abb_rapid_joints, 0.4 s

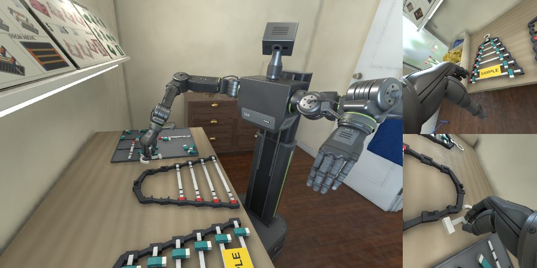R joints 97 50 -115 95 67 -39 42, 594 -219 66, -1 -1 -100, 95 30 -1, 6, tips 12 30 105, 19 49 106, 6 49 106, -8 34 48, -17 34 44. L joints 27 103 -12 119 91 -65 28, 437 400 270, 0 0 -100, -100 0 0, 81, tips 13 10 103, 18 -89 104, 3 -90 105, -11 -90 102, -24 -88 86. Torso joints 691. Base. Camera 874 490 523, -57 -70 -42, -78 62 4
T_ROB_R: MoveAbsJ [96.9,49.8,-115.2,95.4,67.1,-39.3,41.9], vmax, fine, tool0;
T_ROB_R: g_MoveTo 6.2;
T_ROB_R: Set_thumb [12.3,30.4,105.1];
T_ROB_R: Set_index [19.4,49.2,105.7];
T_ROB_R: Set_middle [5.8,49.1,105.8];
T_ROB_R: Set_ring [-7.8,34.4,48.4];
T_ROB_R: Set_little [-17.5,33.6,43.9];
T_ROB_L: MoveAbsJ [27.4,102.9,-12.3,118.7,90.9,-64.6,28.2], vmax, fine, tool0;
T_ROB_L: g_MoveTo 80.6;
T_ROB_L: Set_thumb [12.6,10.4,103.3];
T_ROB_L: Set_index [17.7,-89.1,104.2];
T_ROB_L: Set_middle [3.3,-89.6,105.2];
T_ROB_L: Set_ring [-10.5,-90.1,102.1];
T_ROB_L: Set_little [-23.7,-87.9,85.7];
Set_torso [690.7];
Set_base [0.0,0.0,0.0];

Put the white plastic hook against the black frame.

T_ROB_R: MoveAbsJ [90.1,25.4,-109.3,60.6,76.0,-41.9,36.6], vmax, fine, tool0;
T_ROB_R: g_MoveTo 0.0;
T_ROB_R: Set_thumb [12.8,41.2,101.6];
T_ROB_R: Set_index [18.7,44.5,104.2];
T_ROB_R: Set_middle [4.8,42.1,102.8];
T_ROB_R: Set_ring [-8.4,35.0,47.7];
T_ROB_R: Set_little [-17.5,34.6,42.8];
T_ROB_L: MoveAbsJ [27.6,103.0,-12.6,118.8,91.1,-64.5,28.2], vmax, fine, tool0;
